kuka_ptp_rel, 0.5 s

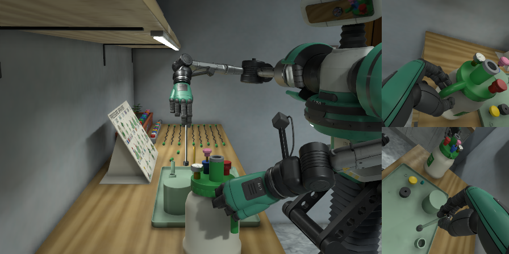R joints 82 77 -72 103 119 -76 -58, 435 -283 252, -1 0 -100, 16 99 -1, 0, tips 15 41 125, 24 54 126, 6 52 125, -10 41 61, -21 40 55. L joints 7 93 -27 124 122 -19 24, 410 195 180, -10 -81 -58, -99 -1 17, 21, tips 15 -29 124, 24 -65 126, 6 -65 126, -10 -40 66, -22 -39 59. Torso joints 283. Base. Camera 622 859 474, -17 -96 -20, -98 17 1

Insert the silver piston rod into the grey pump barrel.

R: PTP_REL {A1 5.47, A2 -5.98, A3 3.11, A4 13.59, A5 -7.86, A6 4.02, A7 29.30}
L: PTP_REL {A1 -0.08, A2 -0.12, A3 0.00, A4 -0.06, A5 -0.13, A6 -0.02, A7 0.02}
L: GRIP(20.4)
